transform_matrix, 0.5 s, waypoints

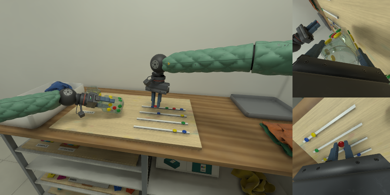R 736 172 922, -10 3 -100, 17 99 1, 19. L 699 425 900, 55 -76 -34, 43 61 -66, 100. Camera 148 34 1264, 85 27 -45, 31 -95 0
right matrix: -0.981 0.170 -0.095 0.736 0.168 0.985 0.027 0.172 0.098 0.011 -0.995 0.922; gripper: 0.019
left matrix: -0.715 0.432 0.550 0.699 -0.216 0.611 -0.761 0.425 -0.664 -0.664 -0.344 0.900; gripper: 0.100

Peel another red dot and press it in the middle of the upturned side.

right matrix: -0.848 0.500 -0.174 0.733 0.484 0.866 0.130 0.280 0.216 0.026 -0.976 0.949; gripper: 0.000
left matrix: -0.714 0.433 0.550 0.699 -0.218 0.609 -0.762 0.425 -0.665 -0.664 -0.341 0.900; gripper: 0.090
